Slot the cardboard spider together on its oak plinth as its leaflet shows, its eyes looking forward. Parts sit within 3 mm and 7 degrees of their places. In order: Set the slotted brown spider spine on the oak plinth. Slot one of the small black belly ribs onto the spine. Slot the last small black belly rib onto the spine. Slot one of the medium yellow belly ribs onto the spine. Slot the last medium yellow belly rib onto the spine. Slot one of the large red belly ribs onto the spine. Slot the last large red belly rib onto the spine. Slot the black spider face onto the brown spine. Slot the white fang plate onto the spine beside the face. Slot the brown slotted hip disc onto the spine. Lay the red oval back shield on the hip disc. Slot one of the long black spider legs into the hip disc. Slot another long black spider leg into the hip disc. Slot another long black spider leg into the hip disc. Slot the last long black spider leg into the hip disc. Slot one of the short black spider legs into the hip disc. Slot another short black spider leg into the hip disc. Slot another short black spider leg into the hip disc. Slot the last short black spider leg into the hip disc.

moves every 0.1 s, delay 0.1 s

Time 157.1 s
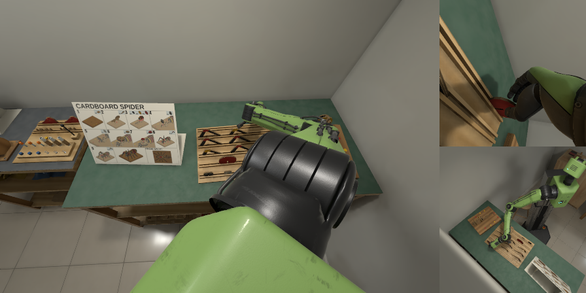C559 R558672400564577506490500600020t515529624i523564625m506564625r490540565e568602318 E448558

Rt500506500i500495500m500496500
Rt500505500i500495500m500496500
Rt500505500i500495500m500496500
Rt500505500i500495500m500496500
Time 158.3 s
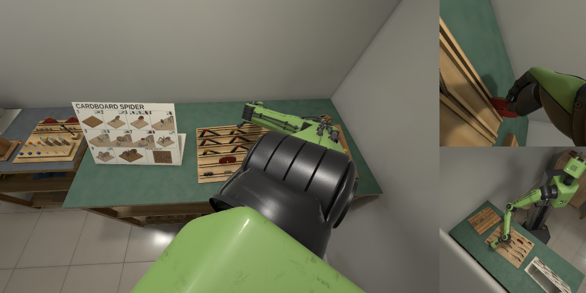C559 R558672400564577506490500599002t515540624i524556625m506556625r490540563e568602318 E448558

Rr500500497
hold
Rr500501497
R500499500
R500495500e499496500
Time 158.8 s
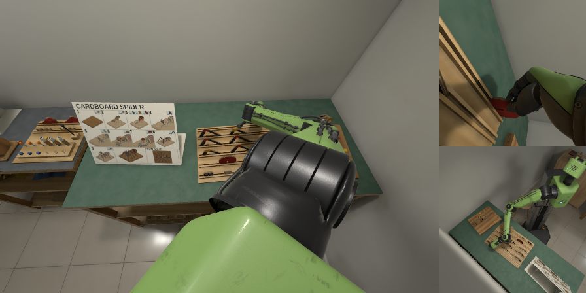C559 R558672400564577506490500599002t515539625i523555626m506556625r490540558e568602318 E448558

R499489500r500501499e498489500
R499481500e499483500
R500475499e501477501
R501473500r500501499e501475501
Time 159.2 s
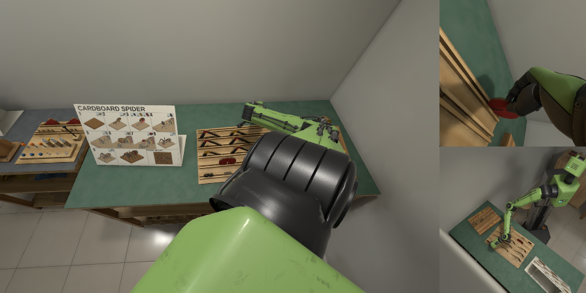C559 R557672400564576506490500600001t515539625i523555626m506556625r490542557e568602318 E448558

R501476500e500477500
R500476500e500478500
R500477500e500478500
R500477500e500478500
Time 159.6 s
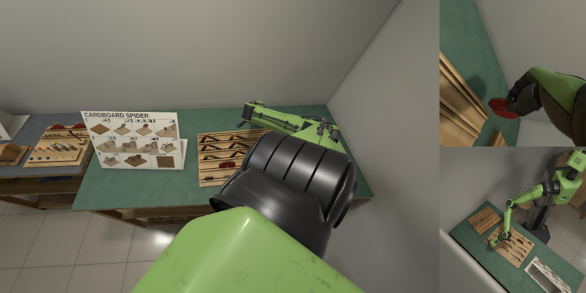C559 R558671400564576507490499600001t515539625i523555626m506556625r490542556e569601318 E448558

R500478499e499479500
R500482499e498481499
R500489500e497488499
R500496500e497494500
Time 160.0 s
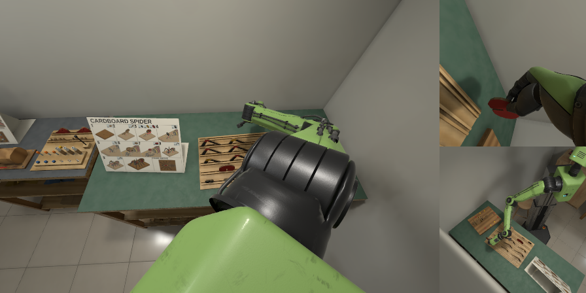C558 R558672400564576507490500600001t515539625i523555626m506556625r490542556e568602318 E448558

hold
hold
hold
hold
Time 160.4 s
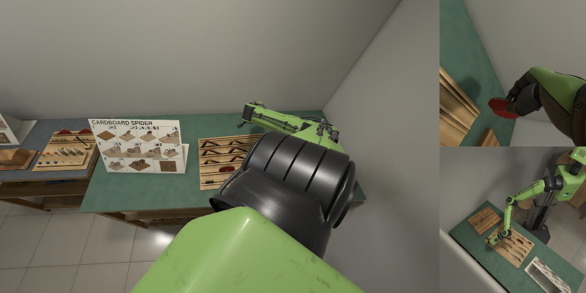C559 R558673400564577506490500600001t515539625i523555626m506556625r490542556e568602318 E448558

R488495508500497500500
R476490517500493501500
R467486522500490501500
R462484525500488501500
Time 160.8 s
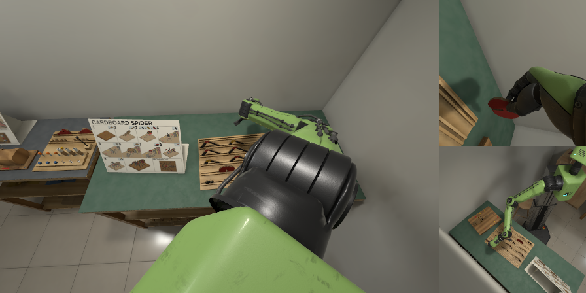C558 R551670405563577510483500599001t515539625i523555626m506556625r490542556e565603319 E448558

R461482525501487501500
R462481524501487501500
R464481521502488500500
R468483519502490500500
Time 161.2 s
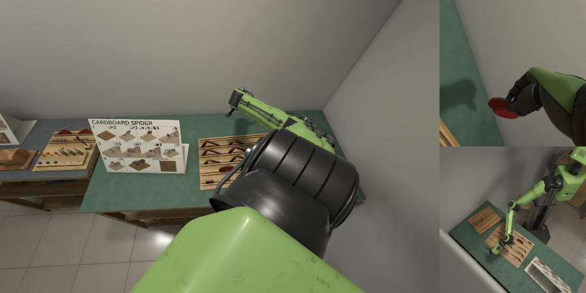C559 R534662416559577523465499594001t515539625i523555626m506556625r490543556e557605324 E448558

R474487515502492500500
R480489511502494501500
R490493505501496500500
R497498501
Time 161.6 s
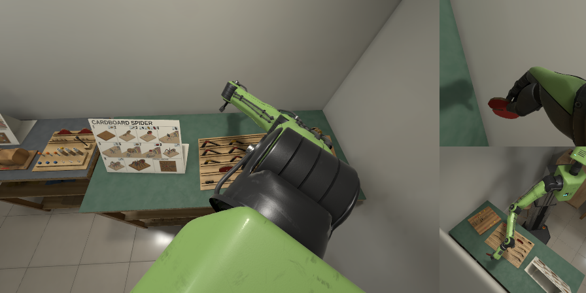C559 R524657422556577531455497589001t515539625i523555626m506556625r490543556e550606326 E448558

hold
hold
B500500497
B500500487
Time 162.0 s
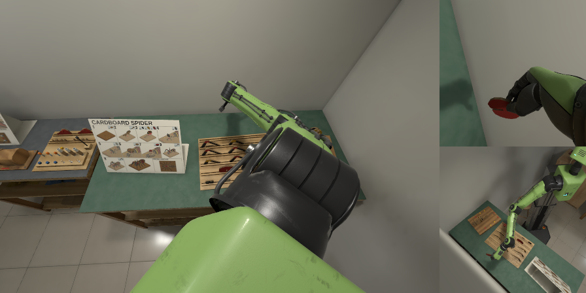C559 R524657422556577531454497589001t515539625i523555626m506556625r490543556e550606327 E448558

B500500472
R502500500 B500500458
R503500500 B500500446
B500500437
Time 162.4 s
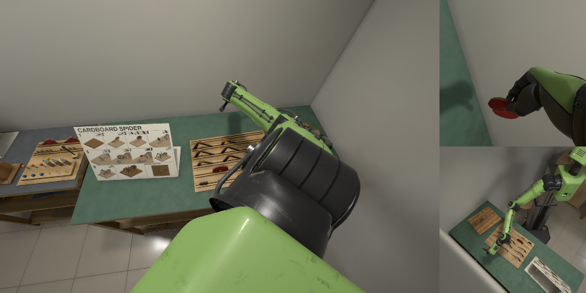C559 R524657423556577531454497589001t515539625i523555626m506556625r490543556e548606327 E448558

R501499499 B500500430
R501499499 B500500427
B500500427
R500500500500501501500 B500500431
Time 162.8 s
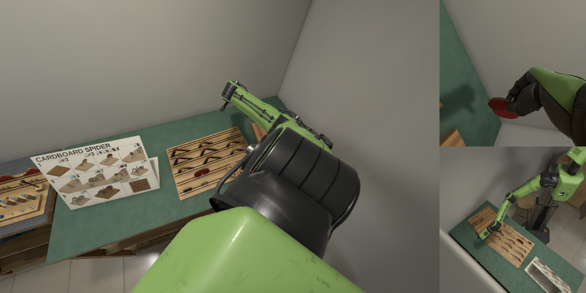C559 R524657422556577531455497589001t515539625i523555626m506556625r490543556e547606328 E448558

B500500437
R499499499500500500500 B500500445
B500500456
R499499500 B500500470
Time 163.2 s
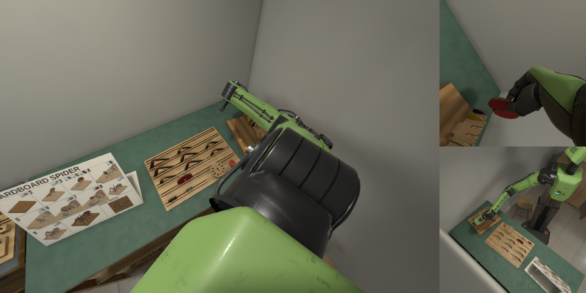C559 R524657422556577531455497589001t515539625i523555626m506556625r490543556e548606327 E448558

R498499500 B500500485
R497499500
hold
Rt500512496m500494496r500501500
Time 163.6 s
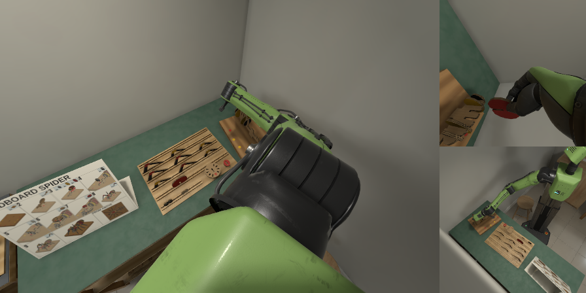C559 R524657423555577531455497589001t515539625i523555626m506556625r490543556e550606327 E448558

hold
hold
R500501500
R500506500e500506500
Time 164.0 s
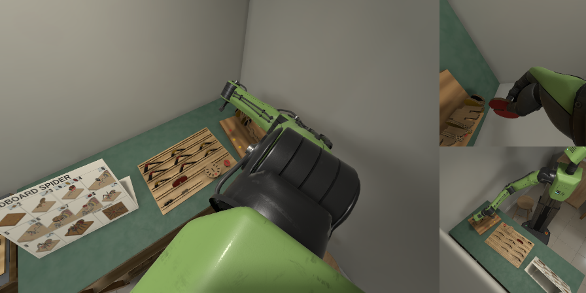C559 R524657423556577531455497589001t514539625i523555626m506556624r490543556e550606327 E448558

R499513500e500514500
R499519500e500519500
R500518500e500519500
R500513500e500513500
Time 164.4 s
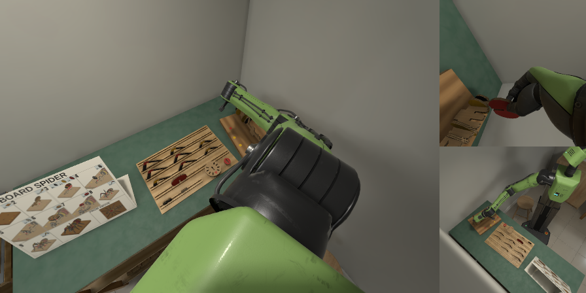C559 R524657423556577531455497589001t514539625i523555626m506556624r490543556e550605327 E448558

hold
hold
hold
hold
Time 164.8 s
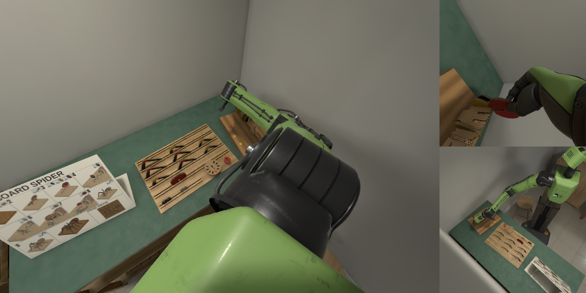C559 R524656423556577531455497589001t514539625i523555626m506556624r490543556e550606327 E448558

R505502499500502501500
R509504498500504501500
R510503498500504501500t501512496m500495498
R508501499500503501500
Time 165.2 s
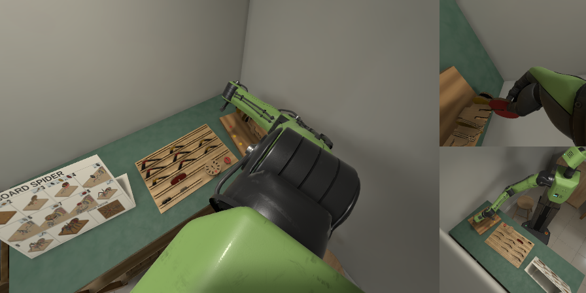C559 R526658422556578529458496591001t514539625i523555626m506556624r490543556e550606326 E448558

hold
R501500500500501500500
hold
R500500499
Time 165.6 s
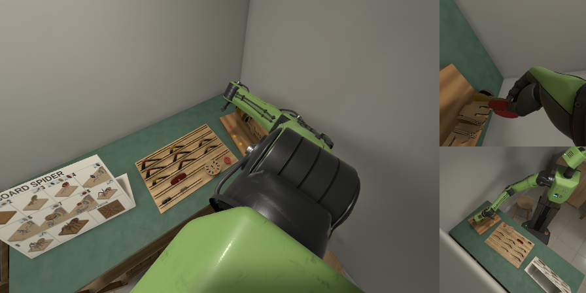C559 R528658422556578527461496592001t514539624i523555626m507556625r490543556e551605326 E448558

hold
R500500500
R500505500e500505500
R500513500e500514500
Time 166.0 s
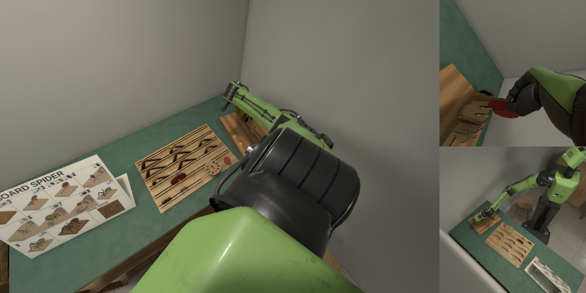C558 R528658422556578527461496592001t514539624i523555626m507556625r490543556e551605327 E448558

R500521500e500520500
R499524500e499523500
R499522500e500522500
R499516500e501517500
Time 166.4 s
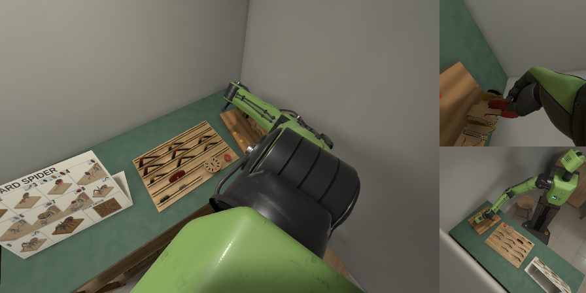C559 R528658422556578527461496592001t514539624i523555626m507556625r490543556e551604326 E448558

hold
hold
Rt502512496i499493497
hold
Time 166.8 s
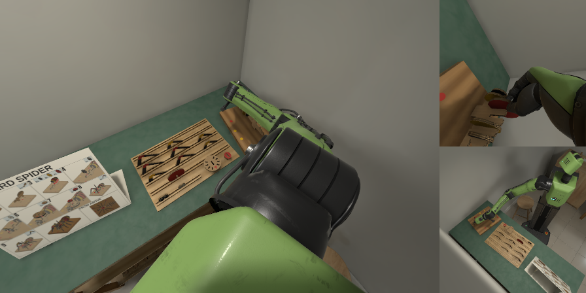C559 R528658422556578528461496592001t514539624i523555626m507556625r490543556e551605326 E448558

hold
R500501500
R500505500e500505500
R500512499e500512500
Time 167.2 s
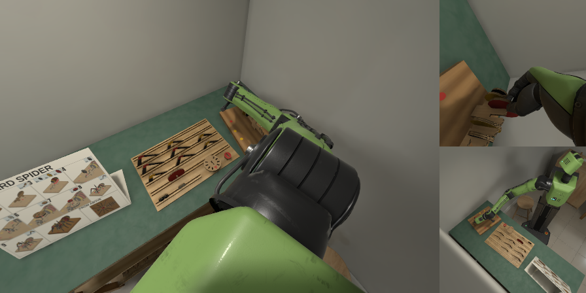C559 R528658422556578527461496592001t515539625i523555625m507556625r490543556e551605326 E448558

R500517499e501517500
R499516500e500517500
R499511500e500511500
hold
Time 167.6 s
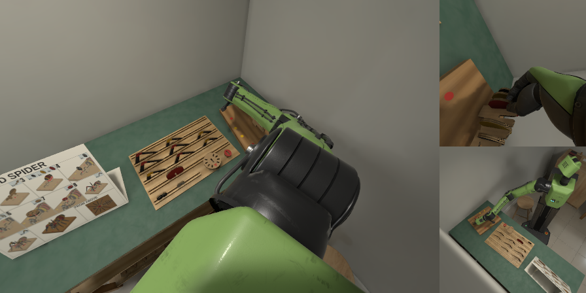C559 R528658422556578528461496592001t514539625i523555625m507556625r490543556e551605326 E448558

hold
R500499500
hold
R500500500
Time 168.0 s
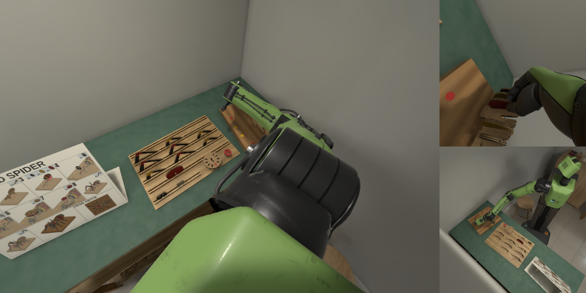C558 R528658422556578528461496592001t515539625i524555625m507556625r490543556e551605327 E448558

Rt502508497i499496498m499496498
Rt501502500i500499500m500499500
Rt500499500i500501500m500501500
Rt500498500i500502500m500502500
Rt500497500i500503500m500503500
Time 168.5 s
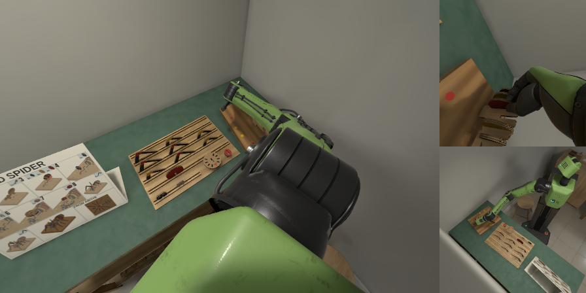C559 R528658422556578528461496592004t515538625i524556626m507557625r490543556e551605327 E448558

Rt500497500i500504500m500504500
Rt500496500m500502500r500499502
Rt500498500r500499505
Rr500499505
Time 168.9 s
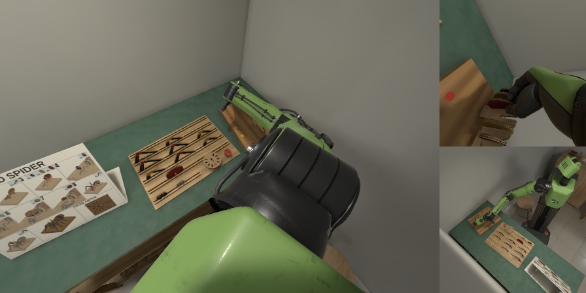C559 R528658422556578528461496592011t514534625i524560625m506561625r490543556e551605326 E448558

Rr500499505
Rr500499505
Rr500499504
Rr500499503
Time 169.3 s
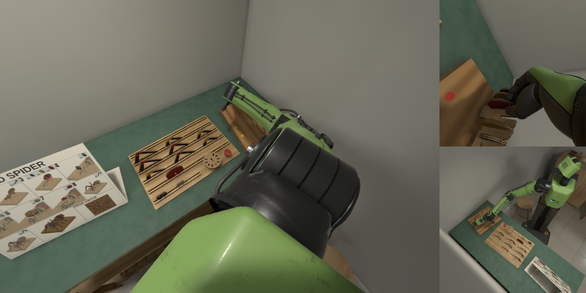C559 R528658422556578528461496592012t514533625i524560625m506560625r490541563e551605326 E448558

hold
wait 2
R501500499
hold
hold
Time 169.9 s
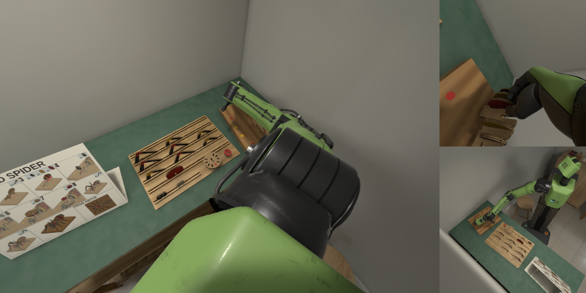C559 R528658422556578528461496592012t514533625i524560625m506560625r490540566e552605326 E448558

hold
R500497500e500497500
R500491500e500491500
R500485500e500485500
R500485500e500486500
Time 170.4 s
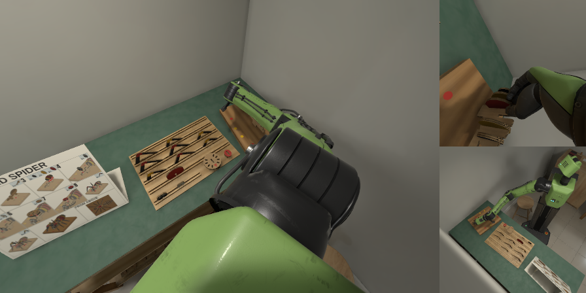C559 R528658422556578528461496592012t514533625i524560625m506560625r490540566e552606326 E448558

R500492500e500492500
hold
hold
hold
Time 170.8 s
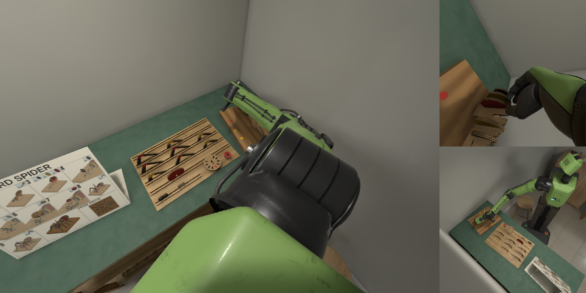C559 R528658422556578528461496592012t514533625i524560625m506560625r490540566e552605326 E448558

hold
R492500486500501503500t501498499i500502500m500502500
R484501473500502506500t501496499i500504500m500504500
R481502463500503508500
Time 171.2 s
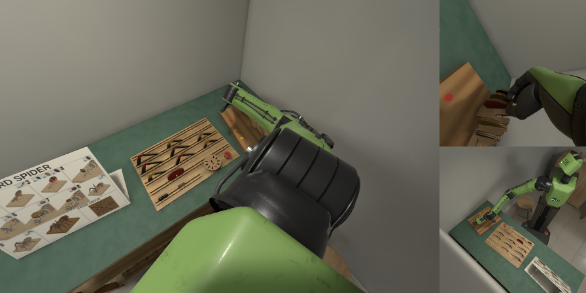C559 R526658418554580527462494592014t515532624i524561625m506561625r490540566e553606325 E448558

R480504458499503509500
R480505455499503510500
R481505453498503510500
R482504453497503510500
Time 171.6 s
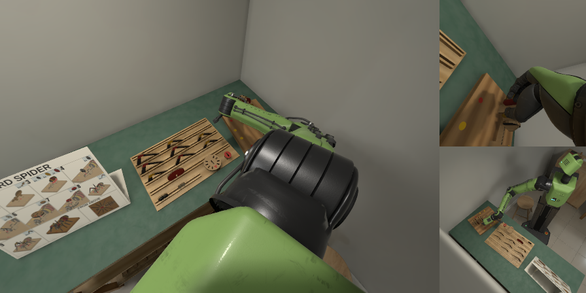C559 R517659400544587525467490594020t515529624i524564625m506564625r490540566e560606320 E448558

R483503452497504511500
R485502451497504511500
R486501451496503511500
R487499451496503511500
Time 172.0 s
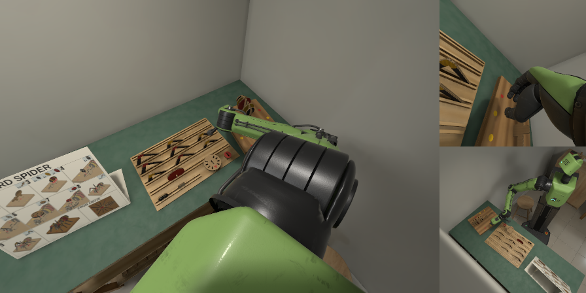C559 R510660379530593519473489596020t515529624i524564625m506564625r490540566e568607314 E448558

R488497451495504511500
R489496451495504511500
R490495451494503511500
R492494455494503510500
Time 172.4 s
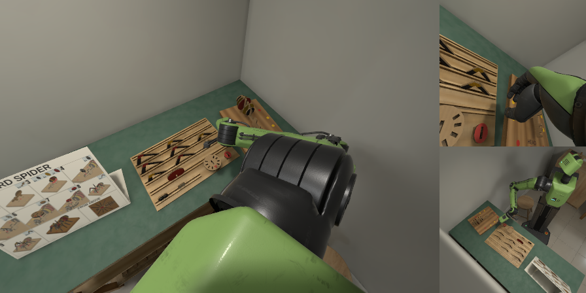C559 R505658359515598512479491597020t515529624i524564625m506564625r490540566e574606307 E448558

R493494460495503509500
R495494468495502508500
R496496475496502506500
R498498486
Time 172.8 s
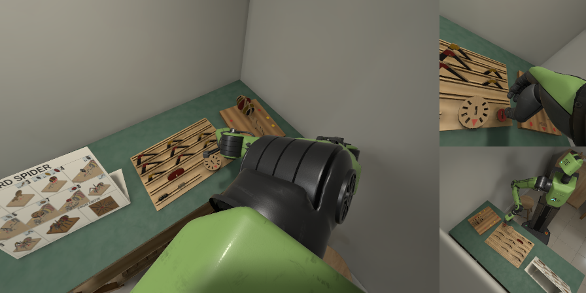C558 R502655343502600505484495599020t515529624i524564625m506564625r490540566e578605302 E448558

hold
hold
hold
hold
